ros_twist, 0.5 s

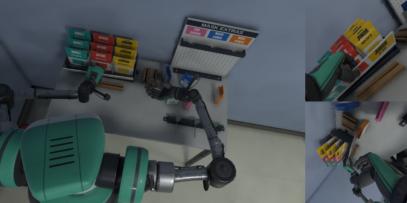R 486 -220 1048, 27 95 17, 10 14 -98, 32, tips 15 23 124, 21 70 125, 4 70 125, -13 71 122, -28 73 109. L 564 36 894, 49 0 -87, -86 17 -48, 0, tips 15 -40 124, 21 -55 125, 4 -52 124, -12 -50 122, -27 -52 109. Base. Camera -65 -170 2043, 41 -7 -91, 12 -98 13

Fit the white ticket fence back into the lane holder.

right_twist: {linear: {x: 0.000, y: 0.000, z: 0.000}, angular: {x: 0.00, y: 0.00, z: 0.00}}
right_gripper: {position: 0.032}
right_thumb: {thumb_x: 0.000, thumb_y: 0.000, thumb_z: 0.000}
right_index: {index_x: 0.000, index_y: 0.000, index_z: 0.000}
right_middle: {middle_x: 0.000, middle_y: 0.000, middle_z: 0.000}
right_ring: {ring_x: 0.000, ring_y: 0.000, ring_z: 0.000}
right_little: {little_x: 0.000, little_y: 0.000, little_z: 0.000}
left_twist: {linear: {x: 0.005, y: 0.002, z: -0.015}, angular: {x: 0.00, y: 0.02, z: 0.00}}
left_gripper: {position: 0.000}
left_thumb: {thumb_x: 0.000, thumb_y: 0.000, thumb_z: 0.000}
left_index: {index_x: 0.000, index_y: 0.000, index_z: 0.000}
left_middle: {middle_x: 0.000, middle_y: 0.000, middle_z: 0.000}
left_ring: {ring_x: 0.000, ring_y: 0.000, ring_z: 0.000}
left_little: {little_x: 0.000, little_y: 0.000, little_z: 0.000}
cmd_vel: {linear: {x: 0.000, y: 0.000}, angular: {z: 0.000}}
